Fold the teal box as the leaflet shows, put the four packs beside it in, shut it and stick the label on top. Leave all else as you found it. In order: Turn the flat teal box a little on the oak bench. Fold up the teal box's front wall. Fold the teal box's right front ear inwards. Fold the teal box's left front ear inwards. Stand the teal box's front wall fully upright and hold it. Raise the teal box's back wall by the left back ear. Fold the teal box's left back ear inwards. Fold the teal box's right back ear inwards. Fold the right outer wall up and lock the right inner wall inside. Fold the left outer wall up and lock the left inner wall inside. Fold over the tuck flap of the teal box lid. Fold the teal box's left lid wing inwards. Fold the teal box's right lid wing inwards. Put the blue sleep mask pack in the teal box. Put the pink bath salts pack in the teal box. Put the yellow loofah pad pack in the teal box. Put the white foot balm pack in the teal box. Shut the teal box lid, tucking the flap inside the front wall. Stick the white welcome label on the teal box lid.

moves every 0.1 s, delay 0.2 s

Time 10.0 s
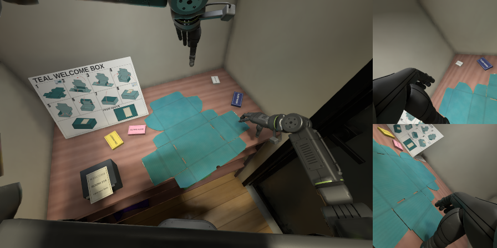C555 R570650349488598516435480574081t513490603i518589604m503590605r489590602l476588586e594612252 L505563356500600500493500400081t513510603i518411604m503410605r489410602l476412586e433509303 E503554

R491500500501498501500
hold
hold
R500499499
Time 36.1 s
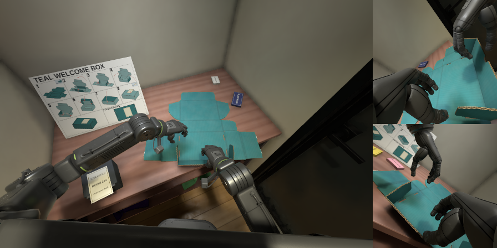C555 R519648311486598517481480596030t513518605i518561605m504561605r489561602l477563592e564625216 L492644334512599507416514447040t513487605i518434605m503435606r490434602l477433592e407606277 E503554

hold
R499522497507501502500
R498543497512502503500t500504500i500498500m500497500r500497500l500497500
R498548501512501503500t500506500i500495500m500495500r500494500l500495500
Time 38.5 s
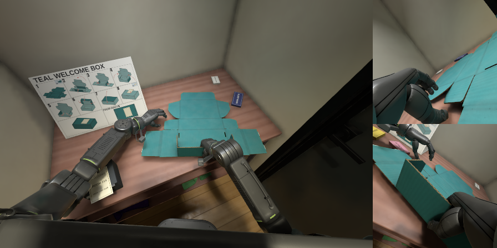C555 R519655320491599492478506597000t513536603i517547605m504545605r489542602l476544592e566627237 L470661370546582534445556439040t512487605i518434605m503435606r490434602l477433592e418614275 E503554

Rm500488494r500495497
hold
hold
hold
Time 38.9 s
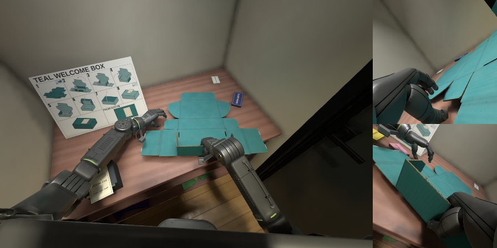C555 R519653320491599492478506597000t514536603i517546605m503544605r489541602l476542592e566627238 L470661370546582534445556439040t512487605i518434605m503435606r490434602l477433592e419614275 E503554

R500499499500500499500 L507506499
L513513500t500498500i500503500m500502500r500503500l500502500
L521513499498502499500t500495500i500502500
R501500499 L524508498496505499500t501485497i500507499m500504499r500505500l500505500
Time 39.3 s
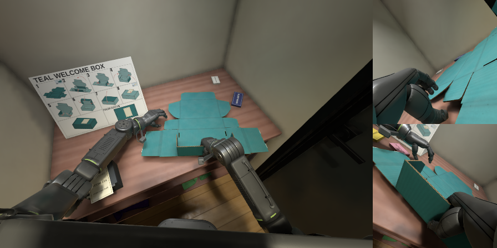C555 R519653320491599492478506597000t514536603i517546605m502544605r489541601l476542592e566627238 L471663370546582534445556439040t512487605i518434605m503435606r490434602l477433592e419614275 E503554

L519499498496508499500t500497500i500504500m500504500r500503500l500503500
L511493498497510499500t501489497i500507499m500505499l500502500
L504489499498512499500t503480493i499511497m500507498r500504500l500505500
R500500499 L502488499499513499500t502504501i500501500m500502500r500503500l500502500
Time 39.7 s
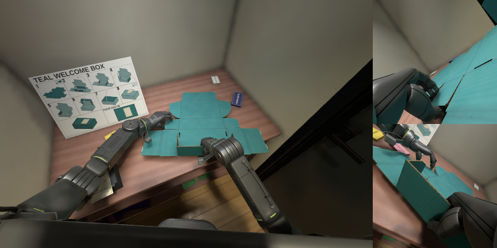C555 R519654320492599492478506597000t513536603i517546605m502543604r489541601l476542592e565627238 L478665369548583529442555439026t512477603i518440605m503439605r490439602l476437592e425614278 E503554

R500505499 L504487500499516502500t501506502m500499501r500505500l501506500
R500510499 L506486500500518504500t501500501i500500501m500501500
R500513499 L507488500502516506500t504478492i500511497m500505498r500503500
R500513499 L507491499504513507500t506465481i499519493m500510496
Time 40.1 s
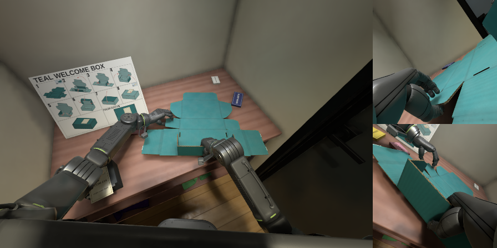C555 R519655320492599492478506597000t514536603i517546605m502543604r489541601l476542592e566627238 L480661369552583518432554450022t511476604i518443605m503442605r490443602l477442592e426611284 E503554

R500513499t504536475i499476486r501497499 L507493499506510508500t505472484m500508497
R500513499 L507494498507509508500t505479487i500510496r500507498
R500512499 L507495498507508508500t505479487i500512495m501507497r500508497
R501512499 L508497497506507508500t505476486i500516494m501511497l500501500
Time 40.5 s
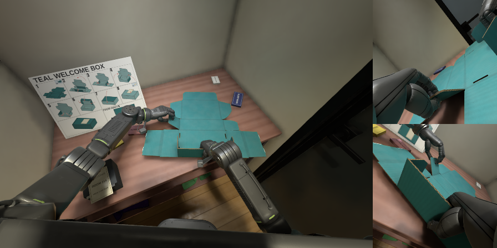C555 R519659320491599492478506597000t513536603i517546605m502543605r489541601l476542592e566627237 L482659369548586515421550465001t512462599i517452603m503446603r490443603l477444592e427607289 E503554

R501511499t503535476m502488493r501496498 L509498497506507509500t504478488i500515494m500510498r501506498l500506500
R501512499 L509498497506507509500t504477486i499516493
R500512499 L510498497507507512500t504476485
R500513499 L511498496507508515500t504475484m500509496
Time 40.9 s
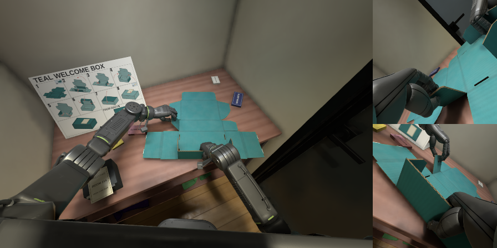C555 R519664320492599492478506597000t513536603i517546605m504544605r490541602l476542592e565627236 L484658369541590518413544476000t513462600i521453603m504449604r490446602l477447592e427606290 E503554

R500514499 L511498496507508518500t504474483i495516492
R500513499 L511498496505507519500t505472481i495520490m501512495r500505499l500503500e497487511
R500509499 L511497497504506519500t504475485i495519491r500504499e499486513
Rm499489494 L510498498502504518500t505473481i497522488r500505499e501486514
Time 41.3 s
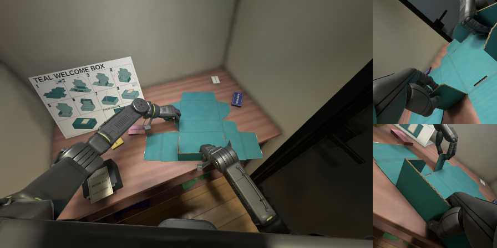C555 R519668320492599492478506597000t514535603i517545604m505543605r490540601l476542592e565627236 L487658368526594523405529488000t514461600i520452604m503449604r490447601l477450592e426604292 E503554

L509499499502503515500
Rt506538473i499479488r501496498 L509500500502501512500t505471480i498523487m500513494l500501500
hold
Lt505472481i499524487r501505498
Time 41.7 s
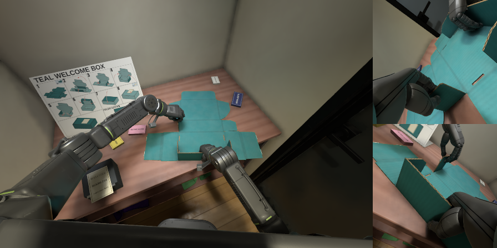C555 R519668321491599492478505597000t514535603i517545604m505543604r490540601l476542592e565627236 L490657368510596525401512493000t513460600i518452604m504450605r490448602l477453592e426600297 E503554

L501500500500500501500
hold
hold
L500497494504501501500
L501495489508502502500
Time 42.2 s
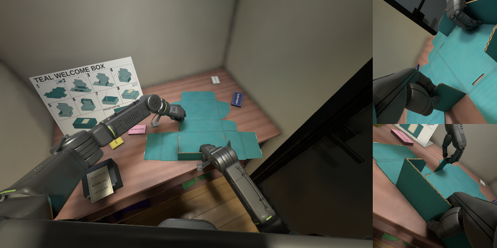C555 R519668321491599492478506597000t514536603i517545604m505543604r490540601l476542592e565627237 L491657368504596526400506494000t513461600i517452604m502450605r490448602l477454592e427599298 E503554

L501494484511503503500
L501494482512503503500m502513493r500504499
L501496481512502503500
L501497480512502503500
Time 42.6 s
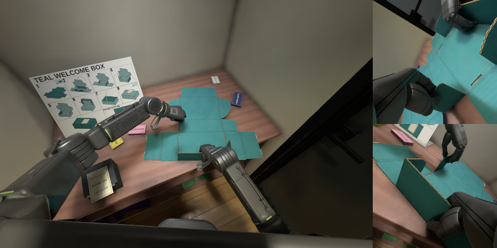C555 R519668321491599492478506597000t514536603i517545604m505543604r490540601l476542592e565627236 L491656366502594533400504496000t513461601i517452604m502451605r490449602l477454592e423599296 E503554

L501499478513502503500
L501500478513503503500
L501502477509503503500
L501504476504503504500t505471480i500525486r500501500
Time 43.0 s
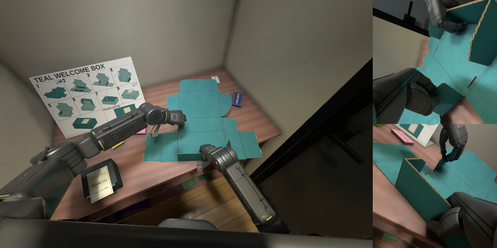C555 R519668320491599492478506597000t514535603i517545604m505543604r490540601l476542592e565627236 L491654360500588548400501499000t513461601i517452605m502451604r489450601l477454592e416601291 E503554

L502506476501502504500
L501508478499502504500
L501507484t504472480i500525485m502511495r501504499
hold
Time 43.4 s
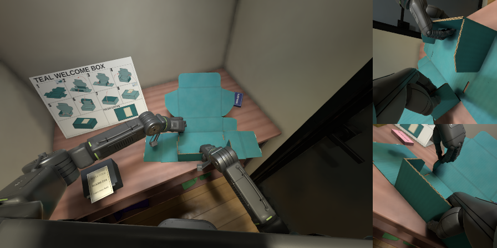C555 R519668320491599492478506597000t514535603i517545604m505543604r490540601l476542592e565627236 L491655354499583556400497502000t513461601i516452605m502452603r490451601l477454592e412603286 E503554

Li500526485m501509497
hold
hold
L499502495498499500500
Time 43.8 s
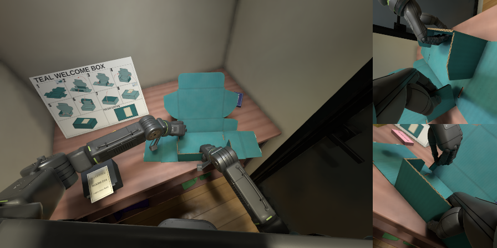C555 R519668321491599492478506597000t514535603i517545604m505543604r490540601l476542592e565627237 L491656350497583556400495503000t514461601i517452605m504453602r490453601l477454592e412604285 E503554

L497503493498497500500
L498506488498498501500
L499511484498500503500
L500514482498501504500t503470480i500526484m501508498
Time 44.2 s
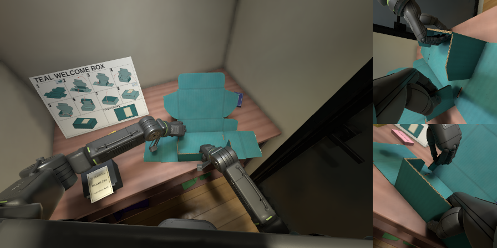C555 R519668320491599492478506597000t514535603i517545604m505543604r490540601l476542592e565627236 L490657350497583556400495502000t514461601i517452605m503453602r490453601l477454592e411604284 E503554

L501516483498502504500
L501513487t503469479m501507499r499499501
L500509492
L500505495t503469478m500506500
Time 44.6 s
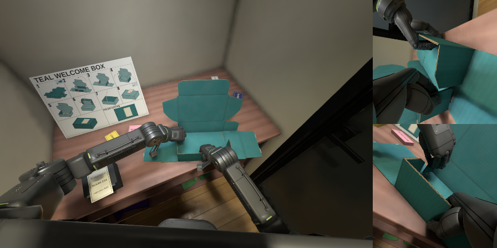C555 R519668321491599492478506597000t514535603i517545604m505543604r490540601l476542592e565627237 L490660345494582557400491503000t513462602i516453605m504454602r490454600l477454592e411606282 E503554

hold
Li500526484m500505500r501503499
hold
L500505496502500501500t501475484i500522487m500503500r500501500
L500508495509500501500t500479488i500519489m500501501
L500511494516500501500t499483491i500517491m500500502r500500501
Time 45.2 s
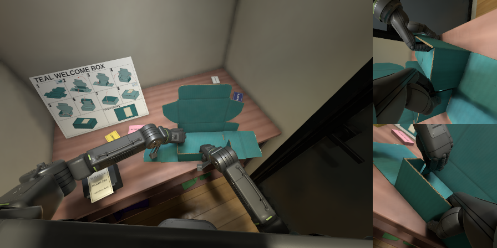C555 R519668321491599492478506597000t514535603i517545604m505543604r490540601l476542592e565627237 L490661344494582557401490504000t513462602i516452605m504454602r490454601l477454592e411607281 E503554

L501513495519500501500t499485493i500516492m500499503
L503514496515500501500t498487494m500498503
L508516499506500501500t498488494i500514493
L511518501496500500500t500489495
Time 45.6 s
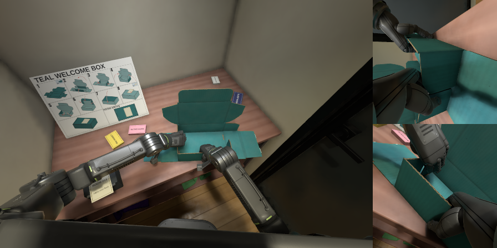C554 R519668321491599492478506597000t514535603i517545604m505543604r490540601l476542592e565627237 L490663344494572570401490502000t512463602i516452605m503453603r490453602l477454592e411611274 E503554

L511520503489500500500t505487495i502507497m500504498r500501500
L508520504488500500500t507486495
L506517505491500501500i502504499
R500508501 Lr500501500
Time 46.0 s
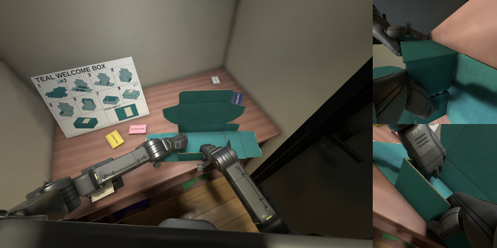C554 R519668322492599493478505597000t514536603i517545604m505543604r490541602l476542592e566627238 L492665344494568573401490501001t506467602i515455603m503452605r490454602l477454592e414614274 E503554

L504515507
Lt512482495i500502499
Lm500499500r500501500
L504514507t513478493i500504498m500501500r500502499
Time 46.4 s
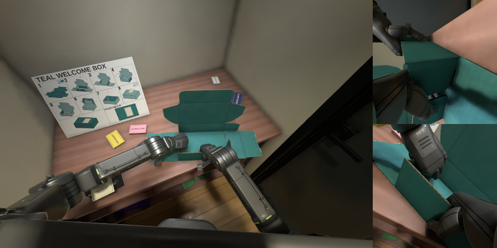C554 R520668322492599493478505597000t514536603i517546604m505544605r490541602l476542592e566627239 L493666344493573567401490501001t501470602i517457603m503455603r490455602l477454592e415613277 E503554

L505511507500501501500t515466484i500511495m500504498r500503499
Rt504529483i500483492m500491495r500496498 L506507507502501501500t517460476i500515492m501507496r500504498
R500504501t501511496i500494498m500497499r500499499 L507504507503501501500
R501500501t500499500i500501500m500501500r500501500l500501500 L507503506504501501500m500504498r500502499
R501499501i501501500r500502500l500502500 L504502506i499519489
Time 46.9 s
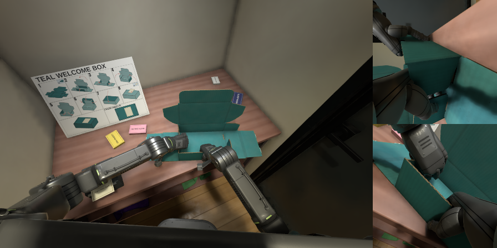C554 R520668322492599493478505597000t514536603i516546604m505544605r490541602l476542592e566627239 L494666344493572569401490501000t503468602i518456604m504457602r490459600l477454592e416613276 E503554

R500498500t500499499i500502500m500502500r500502500l500503500
R500488499501500502500t500499500i500502500m500502500r500503500l500503500 Lt514466478i500522488m501508496r501504499
R500476498503500504500t500494500i500506500m500507500r500507500l500506500 L500503501
R501467497504500505500t499492501i500508500m499508500r500511501l500509500
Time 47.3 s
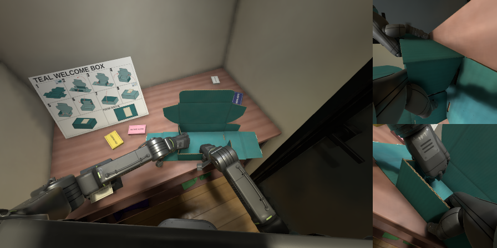C555 R519667320492599492478506597002t514533603i517549605m505546605r490543602l476544592e565627236 L495665343494570572401489501000t505464601i518452605m503455603r490457601l477454592e416614273 E503554

R502465497504500505500i501505501
R501464497504499505500i501501501l500507500 Lt513467478i499523488m500509495r500503498
R504465498504499505500r500502500
R522472501503500505500t500499500
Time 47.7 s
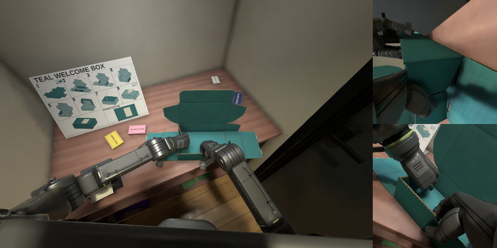C555 R519657320486599496478501598017t513526604i517556605m504554605r490554602l476553592e567627235 L495665344494569572401489501000t505464601i517452605m504454604r490458602l477454592e416614273 E503554

R543479505501502506500
R557485507500503506500l501501500
R562487510499503506500
R561491516499503505500
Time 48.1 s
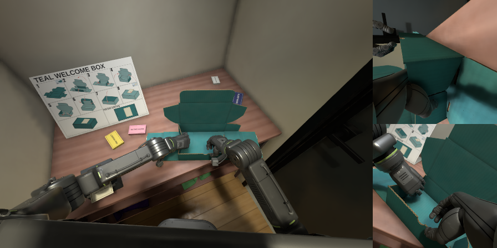C555 R528647320480598499479496598017t513525604i518554606m504555605r490555602l476556592e573625234 L495665344494569572401490501000t505464601i518452605m504454604r489457601l477454592e416614273 E503554

R559495524499503505500 Lr501504498
R555501533499503506500
R551505539499503506500
R548507542499503506500
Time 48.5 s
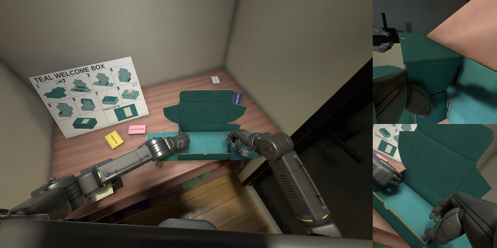C555 R548644326473596499482496598017t513525604i518554606m504555605r490555602l477557592e586620234 L495665344494569572401489501000t505464601i518452605m504454604r490458601l477454592e416614273 E503554

R546508544499503505500 Lt512467479r501505497
R542512546499503505500
R535517549499503505500
R520524551500503505500
